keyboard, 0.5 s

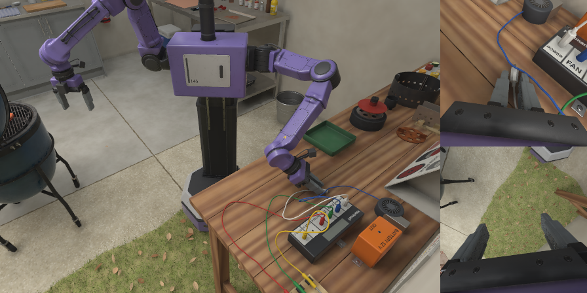R -566 547 892, 0 100 0, 99 0 -12, 94. L 336 774 652, 76 61 -22, -28 0 -96, 21. Base. Camera 1644, -2 65 76, 100 3 0

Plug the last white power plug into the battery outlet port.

L> d7 s2
